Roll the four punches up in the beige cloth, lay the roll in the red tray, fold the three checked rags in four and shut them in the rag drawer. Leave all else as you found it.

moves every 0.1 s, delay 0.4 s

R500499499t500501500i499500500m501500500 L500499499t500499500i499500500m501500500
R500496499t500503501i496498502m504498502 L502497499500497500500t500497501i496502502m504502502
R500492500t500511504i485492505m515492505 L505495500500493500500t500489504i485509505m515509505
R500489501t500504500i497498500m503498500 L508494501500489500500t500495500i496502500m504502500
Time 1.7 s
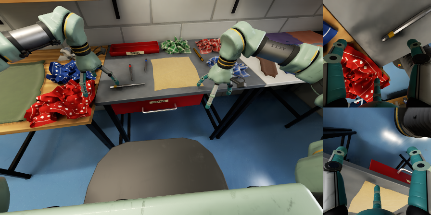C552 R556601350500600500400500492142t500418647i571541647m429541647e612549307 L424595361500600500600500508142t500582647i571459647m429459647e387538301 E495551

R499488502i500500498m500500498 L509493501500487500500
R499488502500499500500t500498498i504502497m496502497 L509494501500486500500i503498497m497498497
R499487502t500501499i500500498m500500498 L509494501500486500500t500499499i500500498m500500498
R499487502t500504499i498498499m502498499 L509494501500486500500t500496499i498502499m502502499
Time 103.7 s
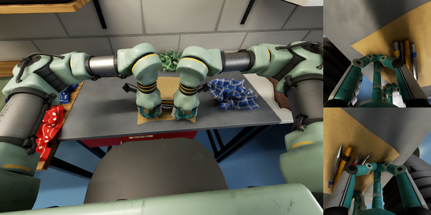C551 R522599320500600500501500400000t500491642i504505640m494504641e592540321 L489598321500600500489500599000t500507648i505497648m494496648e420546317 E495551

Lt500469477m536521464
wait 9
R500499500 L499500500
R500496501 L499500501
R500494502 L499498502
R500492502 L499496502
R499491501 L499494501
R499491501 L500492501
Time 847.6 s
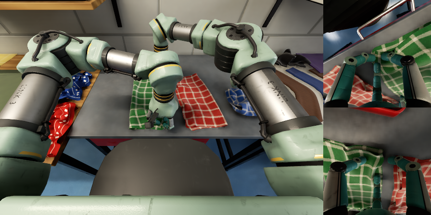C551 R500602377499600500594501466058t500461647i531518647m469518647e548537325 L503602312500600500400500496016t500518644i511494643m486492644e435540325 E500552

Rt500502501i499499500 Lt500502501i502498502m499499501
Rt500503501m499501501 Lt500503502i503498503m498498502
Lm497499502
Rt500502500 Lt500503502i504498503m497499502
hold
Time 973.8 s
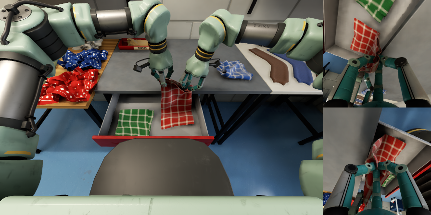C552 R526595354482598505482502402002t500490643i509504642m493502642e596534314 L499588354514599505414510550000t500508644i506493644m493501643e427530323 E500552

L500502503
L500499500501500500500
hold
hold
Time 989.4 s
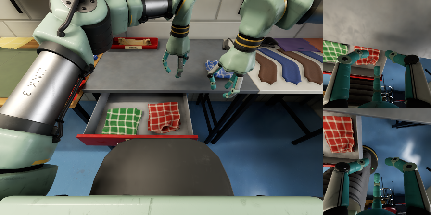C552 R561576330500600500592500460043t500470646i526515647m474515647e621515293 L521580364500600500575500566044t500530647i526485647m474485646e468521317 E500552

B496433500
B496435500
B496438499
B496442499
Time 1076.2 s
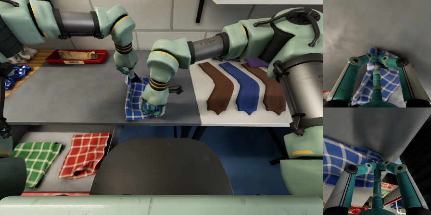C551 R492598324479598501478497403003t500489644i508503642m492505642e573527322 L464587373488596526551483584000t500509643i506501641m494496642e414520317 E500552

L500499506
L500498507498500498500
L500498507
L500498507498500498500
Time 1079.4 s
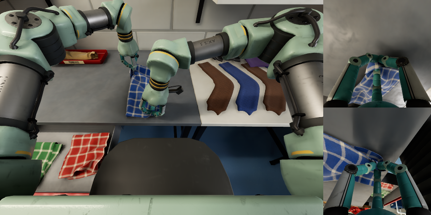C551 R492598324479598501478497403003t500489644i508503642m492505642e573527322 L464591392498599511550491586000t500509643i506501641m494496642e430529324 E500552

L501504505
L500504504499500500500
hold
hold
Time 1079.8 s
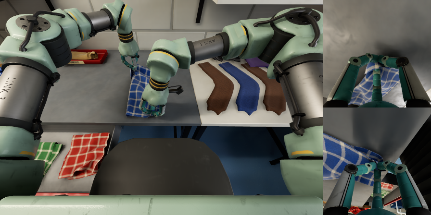C551 R492598324479598501478497403003t500489644i508503642m492505642e573527322 L465592394499600510550492586000t500509643i506501641m494496642e434531325 E500552

hold
hold
hold
hold
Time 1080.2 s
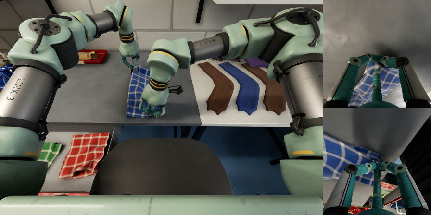C551 R492598324479598501478497403003t500489644i508503642m492505642e573527322 L465594395499600509550493586000t500509643i506501641m494496642e436532326 E500552

hold
L499498497
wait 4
Lm524515481
L499498500501500500500t500487492i483506489m517511488
L499497502503500501500t500500499i498497500m502502499
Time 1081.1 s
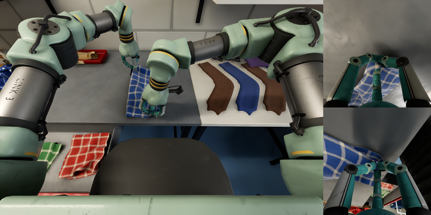C551 R492598324479598501478497403003t500489644i508503642m492505642e573527322 L464593395499600509550493586000t500509643i506501641m494496642e436532325 E500552

L498496503504500501500t500509503i510491505m491495504
L498496503505500501500t500511504i512489506m489494505
L497496504505500502500t500512503i514487505m487493504
L497497504505500502500t500506501i507494502m492496502
L497497504505500502500t500503500
L497498504506500502500t500502500i502499500m498499500
L497499504506500502500
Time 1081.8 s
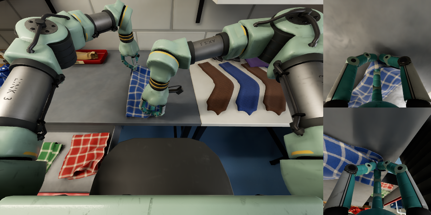C551 R492598324479598501478497403003t500489644i508503642m492505642e573527322 L464593397498599513550490586018t500518646i515493646m486491646e434531325 E500552

L497499504507500502500t500503500i503499500m498499500
L498500504507500502500
L498500505508500502500t500502500i502499500m498499500
L498500505508500502500t500502500i502499500m498499499
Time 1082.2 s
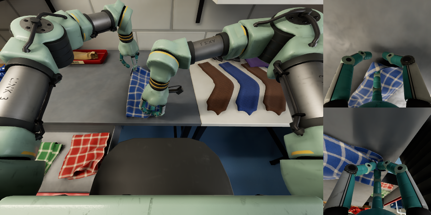C551 R492598324479598501478497403003t500489644i508503642m492505642e573527322 L463592399495598519551486585031t500523647i520488647m479488647e432531325 E500552

L497500505508500502500t500500499i500500499m500500499
L497500505507500502500t500502500i502499500m498499499
L498500505506500502500t500502500
L498500505505500501500
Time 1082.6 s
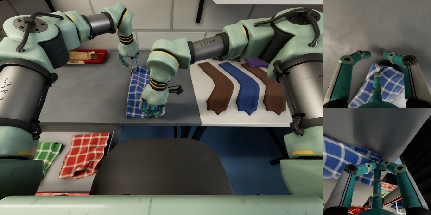C551 R492598324479598501478497403003t500489644i508503642m492505642e573527322 L462593401493596527551480584037t500526647i523487647m477486647e429531324 E500552

L498500505504500501500i501499500
L497499505504500501500
L498499506504500501500m502501500
L498499506
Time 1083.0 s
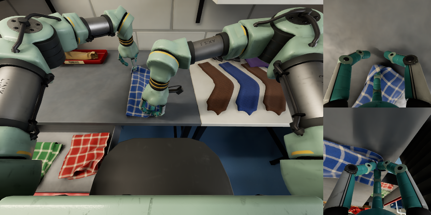C551 R492598324479598502478497403003t500489644i508503642m492505642e573527322 L461593403491594534552475582042t500528647i524486647m473485647e428531324 E500552

L498500506503500501500m503502499
L498499506503500501500
L498499506503500501500m504503499
L498499506503500501500m504503499
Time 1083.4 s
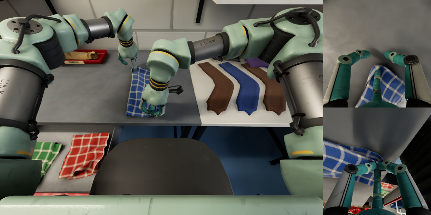C551 R492598324479598502478497403003t500489644i508503642m492505642e573527322 L460593406490592538552472581043t500529647i525486647m473484647e428532324 E500552

L498499505
L498499505
L498499506502500500500
L498499506
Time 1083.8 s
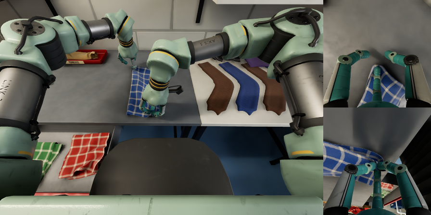C551 R492598324479598502478497403003t500489644i508503642m492505642e573527322 L459593408490591541552470580042t500529647i525486647m474485646e428532324 E500552

L498499506
L498499506501500501500m502502500
L498499506501500501500m502501500
Lm499499501
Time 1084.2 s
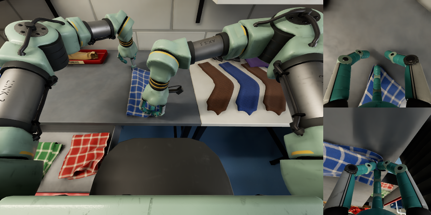C551 R492598324479598502478497403003t500489644i508503642m492505642e573527322 L459594410489590542552469579041t500529647i525486647m475486646e429533325 E500552

L499499501
hold
L500498499
hold
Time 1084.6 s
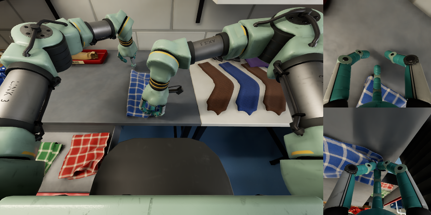C551 R492598324479598501478497403003t500489644i508503642m492505642e573527322 L458594413489589543552468579040t500529647i525486647m477487646e431534325 E500552

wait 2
L500487489497500498500
L499476480493501496500t500501500i501500500m499499500
L498469471490501495500
L498471467489500495500
L499479465490500496500
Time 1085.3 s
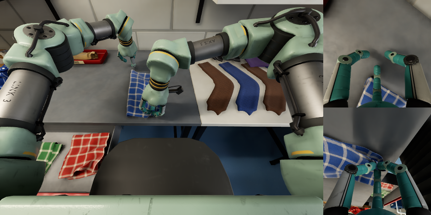C551 R492598324479598501478497403003t500489644i508503642m492505642e573527322 L458594413489589543552468579041t500529647i525486647m476486647e431534325 E500552

L499485464491499496500
L500490462491499496500
L501493460491499496500m499500500
L502494458492499496500
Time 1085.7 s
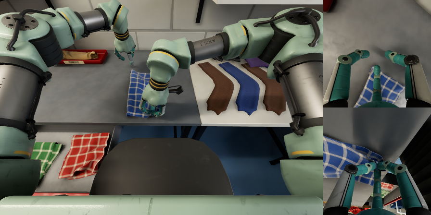C551 R492598324479598501478497403003t500489644i508503642m492505642e573527322 L457585405494594534551474582042t500529647i526486647m475485647e425527322 E500552

L503495457492499496500
L503495456493499496500
L503496456493500497500
L504497456493500497500
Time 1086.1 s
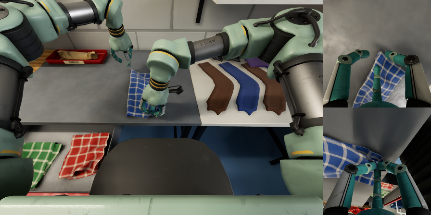C551 R492598324479598501478497403003t500489644i508503642m492505642e573527322 L457582392497597525550480584043t500529647i526486647m474485647e417523319 E500552

L505497456494500497500t500501500i501499500
L505497456494499497500e483494489
L505498456495499498500
L505499457495499498500
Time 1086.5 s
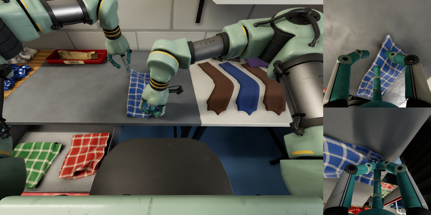C551 R492598324479598501478497403003t500489644i508503642m492505642e573527322 L458581378501598517548484586043t500529647i526486647m474485647e409520315 E500552

L506500457495499498500
L506501458495499499500
L507502458495500499500
L507504458496500499500
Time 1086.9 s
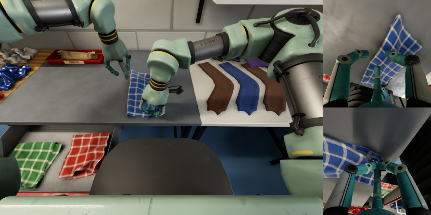C551 R492598324479598501478497403003t500489644i508503642m492505642e573527322 L459581364504599512547488587044t500530647i526485647m474485647e403518311 E500552

L508506458496500499500
L509508458496499500500
L509509459496499500500
L510510459496500500500
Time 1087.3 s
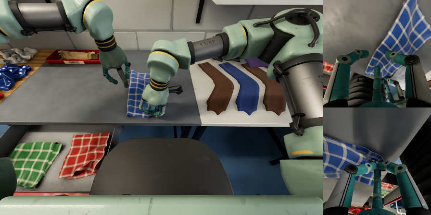C551 R492599324479598501478497403003t500489644i508503642m492505642e573527322 L461582350505600507546492588045t500530647i527485647m474485647e399519308 E500552

L509510461497500500500
L507506471
hold
L502500494499500501500
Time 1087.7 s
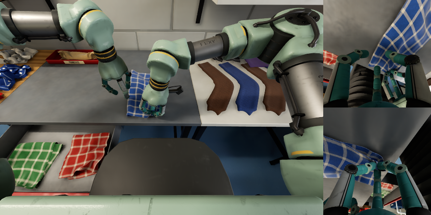C553 R491602321479598501478497402003t500489644i508503642m492505642e572530320 L462588333506600503545495589045t500530647i527485647m474485647e395523303 E500552

hold
hold
hold
hold
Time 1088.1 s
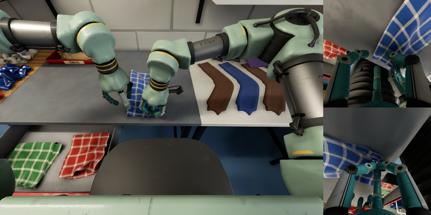C553 R490602321479598501478497402003t500489644i508503642m492505642e572530320 L464590325506600501545497589045t500530647i527485647m474485647e395524303 E500552

hold
hold
L501499500
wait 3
L503506499500498500500
L504513499500497500500t500499500i499500500
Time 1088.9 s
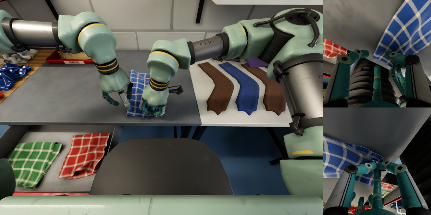C553 R490602321479598501478497402003t500489644i508503642m492505642e572530320 L464591325505600500545498589045t500530647i527485647m474485647e395524303 E500552

L505520499500495501500
L505522499500495501500
L506522499500495502500
L506521498500495502500
L505514498
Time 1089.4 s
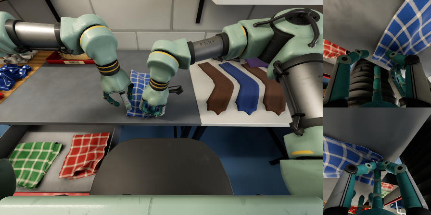C553 R490602321479598501478497402003t500489644i508503642m492505642e572530320 L465593325505600500543498590044t500530647i526485647m474485647e396526305 E500552

hold
hold
hold
hold
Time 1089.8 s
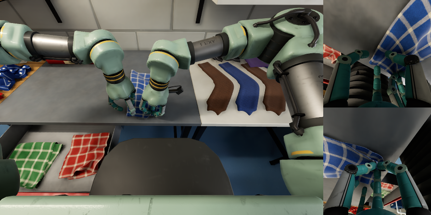C553 R490602321479598501478497402003t500489644i508503642m492505642e572530320 L467601325503600500538499593043t500529647i526485647m474485647e398530308 E500552

L500500500
L500502500
L500503499
L501504499
L501504499
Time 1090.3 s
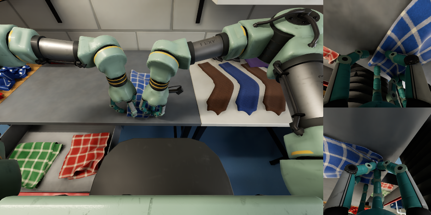C553 R490602321479598501478497402003t500489644i508503642m492505642e572530320 L467602325503600500537499593043t500529647i526485647m474485647e399531308 E500552

L501504499
hold
Li500501500
Lt500497499i496503499m504502499
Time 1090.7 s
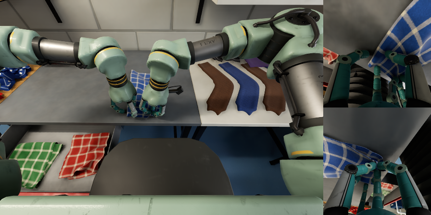C553 R490602321479598501478497402003t500489644i508503642m492505642e571530320 L467603325503600500537499593043t500529647i526485647m474485647e398531308 E500552

L500503499t500490496i487508495m513507495
Lt500484494i479512491m520512491
Lt500484494i481511490m519511491
Lt500486495i484509491m517510491
L501500499t500494499i494504498m507504498
L501501499t500499501i499500502m502500501
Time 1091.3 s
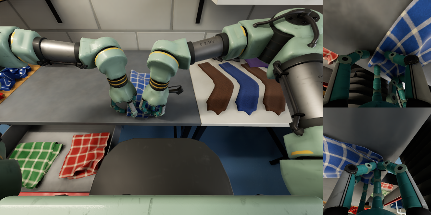C553 R490602321479598501478497402003t500489644i508503642m492505642e571531320 L467603325503600500537499593029t500524644i519489644m481489644e399532308 E500552

L501502499t500501502i502499503m500499502
L500503499t500502502i503498503m498498503
Lt500503503i504498503m497498503
L500503499499500500500t500504503i504498503m496498503
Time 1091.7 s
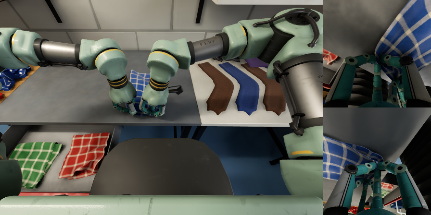C553 R490602321479598501478497402003t500489644i508503642m492505642e571530320 L467604325503600500537499593007t500513642i509495641m490495641e399532308 E500552

Li504498502m495497503
Lt500505503m495497503
L500503499t500507503i506497502m493496503
Lt500510504i508495503m491495504
Li508495503m491495504
Lt500511504i508495503m490494504
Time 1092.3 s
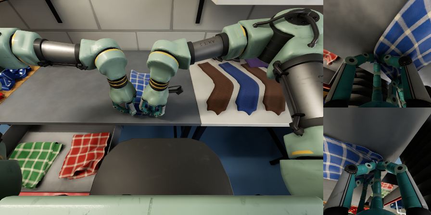C553 R490602321479598501478497402003t500489644i508503642m492505642e571531320 L467604325503600500537499593010t500513643i512493644m489494643e398532308 E500552

L500503498t500511504i508495503m490494504
Lt500509504i506496503m492495504
Lt500505503i503498502m495497503
L500504499t500498500i496502499m503502500
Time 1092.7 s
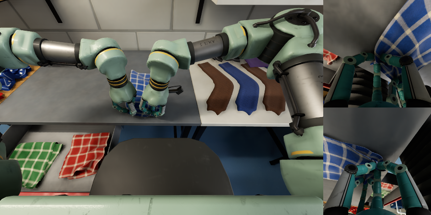C553 R490602321479598501478497402003t500489644i508503642m492505642e571531320 L467603325503600500537499593018t500517644i516491645m486492644e398532308 E500552

L500504499t500493497i490506495m509505496
Lt500487494i482510491m516510492
L500502498t500485493i481511489m518511489
L500501498t500482490i478513484m522513484
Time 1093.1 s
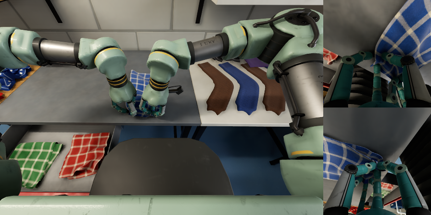C553 R490602321479598501478497402003t500489644i508503642m492505642e571531320 L467603325503600500537499593025t500521646i518489646m482490645e398532308 E500552

L500501498t500484492i480511486m520511486
L500502499i482510487m519511487
L500503499t500486493i483509489m517510488
Lt500488494i485508490m516509490
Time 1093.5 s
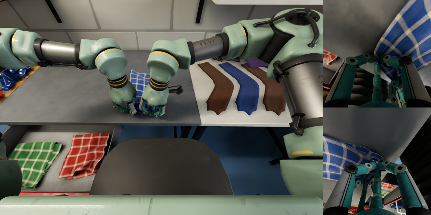C553 R490602321479598501478497402003t500489644i508503642m492505642e571530320 L467604325503600500537499593005t500512642i508496641m491495642e398532308 E500552

Lt500489495i486507492m514509491
Lt500483491i479512485m521513485
Lt500482490i478513483m523514483
Lt500481488i476513481m524514481
Lt500480488m525515481
hold
Li476514481
hold
Lm525515480
hold
L500503498
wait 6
R501490500500502500500 L499490498500502499500
R500481501500505499500 L498478498499504497500
R500472502500507499500 L497468500499505496500
R500469502500507499500 L497464500499505495500
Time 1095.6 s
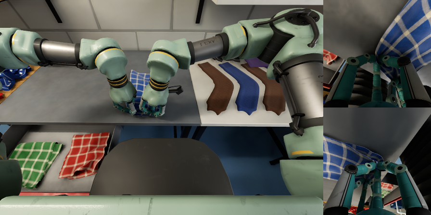C553 R490602321479598501478497402003t500489644i508503642m492505642e571531320 L467604325503600500537499593004t500511643i508496642m491494642e398532308 E500552

R500469502500506499500 L498464501500504495500
R500469503 L498465501499503496500
R500469504500503499500 L499465502499502497500
R500468504 L499466503499501497500
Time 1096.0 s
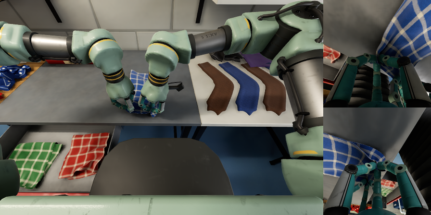C551 R491592325480598503472497404003t500489644i508503642m492505642e572523321 L468593328507600499542498591004t500511643i508496642m492495642e397525309 E500552

R501468505 L499466503499499498500t500479487
R501467506 L499466504499496498500
R501468507500499499500 L499467505499494499500
R501467509500498499500 L499467506499492499500
